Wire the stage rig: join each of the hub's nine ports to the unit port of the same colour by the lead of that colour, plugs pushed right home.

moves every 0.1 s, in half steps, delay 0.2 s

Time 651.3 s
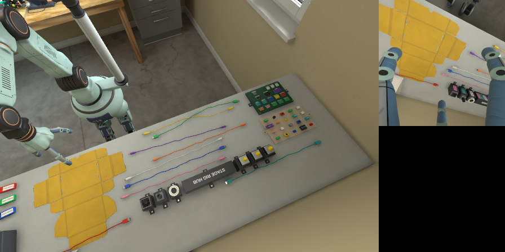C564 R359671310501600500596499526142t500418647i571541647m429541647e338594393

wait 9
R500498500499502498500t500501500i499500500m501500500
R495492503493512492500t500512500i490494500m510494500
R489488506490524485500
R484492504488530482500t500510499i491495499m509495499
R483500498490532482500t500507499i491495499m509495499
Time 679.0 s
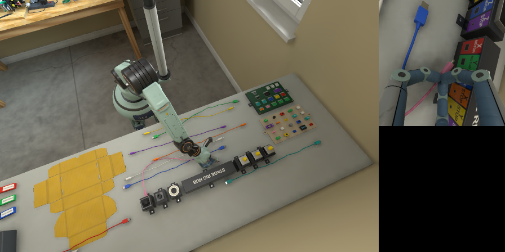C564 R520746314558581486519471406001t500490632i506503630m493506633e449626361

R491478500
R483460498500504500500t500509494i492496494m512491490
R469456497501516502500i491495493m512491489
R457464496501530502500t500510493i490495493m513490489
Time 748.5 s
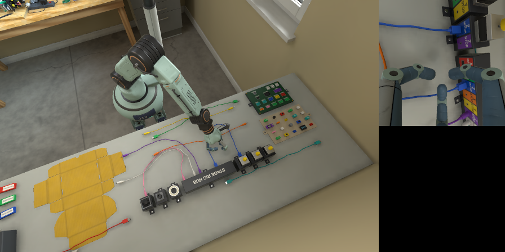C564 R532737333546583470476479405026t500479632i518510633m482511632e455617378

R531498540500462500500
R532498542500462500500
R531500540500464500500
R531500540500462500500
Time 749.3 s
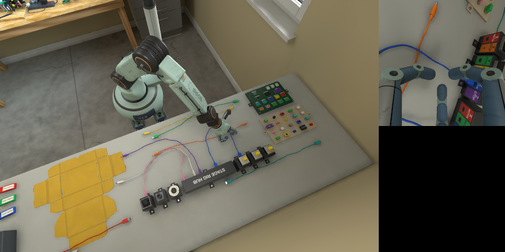C564 R546736352555583498532477408025t500479632i518510633m482511632e459619379

R534508536498462496500
R534512536498462496500
R534514536498464496500
R534518534498464496500
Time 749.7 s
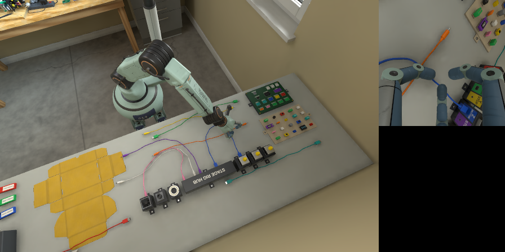C564 R553738360556582512555474421025t500479632i518510633m482511632e463623379

R532522526497466495500
R519516514498478496500
hold
hold
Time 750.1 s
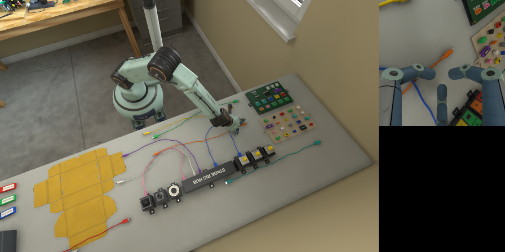C564 R560742367553581524573471438025t500479632i518510633m482511632e469630378

hold
R520514512500504500500
R539530522500506500500
R540538524502506499500
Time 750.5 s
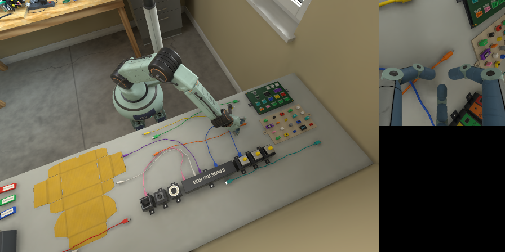C564 R560742368553581525573471439025t500479632i518510633m482511632e470631377

R533536518
R522532511499502498500
R513528507
R506516503500502500500
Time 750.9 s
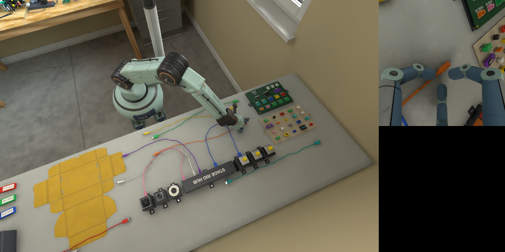C564 R568750372554581524571471436025t500479632i518510633m482511632e476638379

hold
hold
R500506500t500504501i495498500m504497501
R498508501
Rt500504500i495497500m504497500
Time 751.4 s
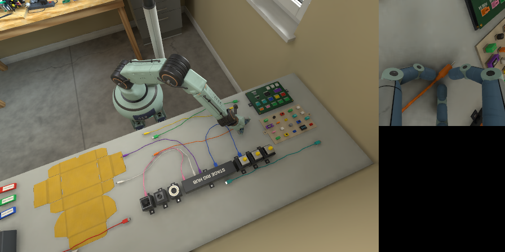C564 R570753373554581523571471436025t500480632i518510633m482511632e478640379

R500508500t500504500i496497500m505497500
R502508499t500504500i496497500m504497500
R502508499i495497500m504497500
R502508499t500504501i499500500m504497500
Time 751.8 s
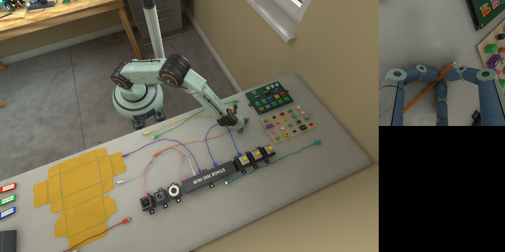C564 R569753373554581523571471435014t500485632i513507633m487508633e478640379

Rt500504501m504497500
Rt500505500m505497500
Rt500502498i497497498m503498497
R501506502t500504497i494495497m506496495
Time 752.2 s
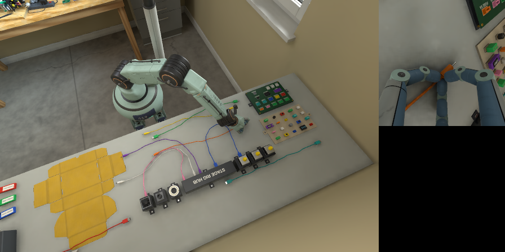C564 R569753373554581523571471436006t500489633i511507633m492505633e478641379

R501498502i493495497m506495495
R500486500t500505497i493496497m507495495
R500470500t500506496m507494493
R500460500i495498497m508494493
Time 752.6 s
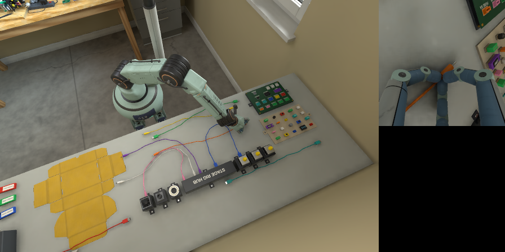C564 R569753373554581523571471436003t500490633i508504631m493506634e478640379

R500472500t500507496i495497497m509493493
R500490500t500507495i494497496m510493492
Rt500508495m511492491
R500500500t500509494i493496495m512492490
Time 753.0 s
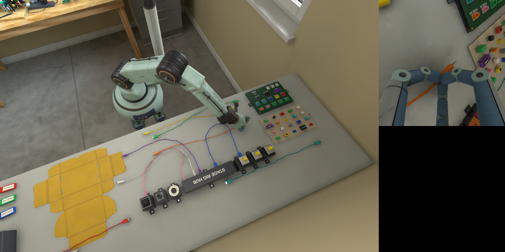C564 R569747373554581523571471436001t500490633i506503630m493506634e476636380

hold
R500496500t500510493i491495494m513491489
R501476502i491495493m514490488
R500454504500502500500
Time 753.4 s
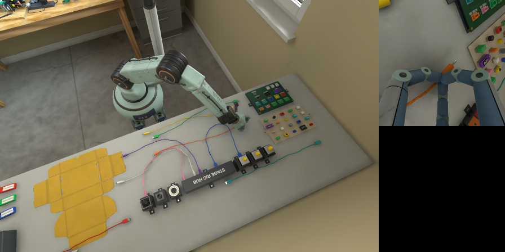C564 R569746373554581523571471436001t500491633i506503630m493506634e476636380

R506436511500510500500t500511492i490494492m515489487
R516428516500518500500t500512491i489494491m516489486
R535424522500524500500i488494491m516488485
R549426528500528500500t500513490i488493490m517488484
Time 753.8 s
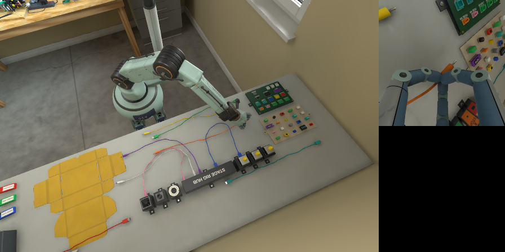C564 R570738374555581521569471433000t500491633i506503630m493506634e473631383

R552428528500528500500
R547426527499526498500
R538422523499528498500
R533414518500528500500
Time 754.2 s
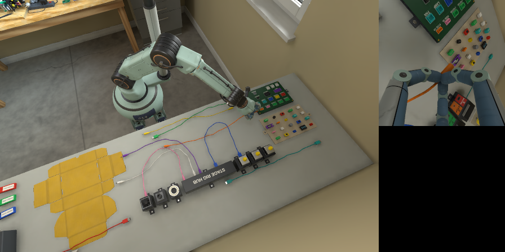C564 R579721379558581510555471422000t500491633i506503630m493506634e471624391

R530408518500530500500
R527402517500532500500
R522398515500532500500
R516400516500532500500
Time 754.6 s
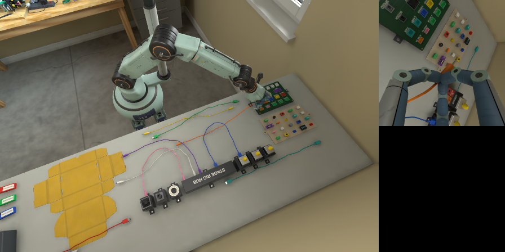C564 R586703383559581498537471412000t500491633i506503630m493506634e470620398

R507412521500532500500
R494440526500530500500
R477506524500530500500
R463568516500530500500
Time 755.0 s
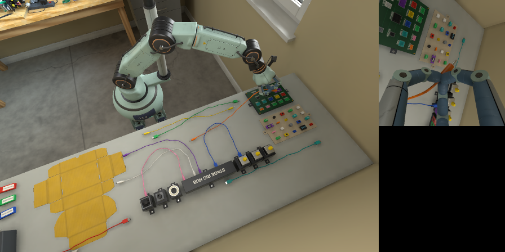C564 R589682387556581484516471406000t500491633i506503630m493506634e469618404

R462594505500532500500
R463596495502532499500t500515488i485492487m519487481
R465598485502530499500t500514489i486493488m518487482
R465596478501530502500t500515488i485492487m519487481
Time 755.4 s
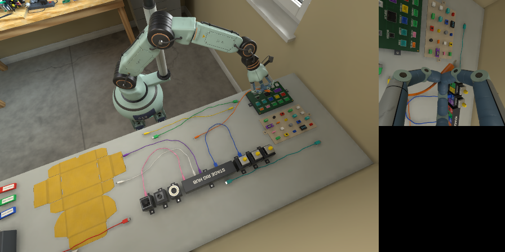C564 R583691390551581471494470405000t500491633i506503630m493506634e467616408

R469592469501532502500t500513490i487493489m518488483
R473590460500532500500
R479588450500532500500
R488582440500530500500
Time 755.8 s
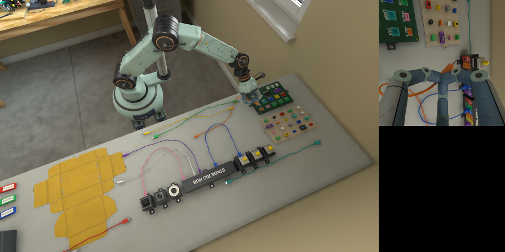C564 R575712385543582461472471409000t500491633i505503630m493506634e472620407

R500576429500530500500
R511566421500532500500
R522554420500530500500t500514489i486492488m518487482
R526546419500528500500t500516487i484491486m520486479
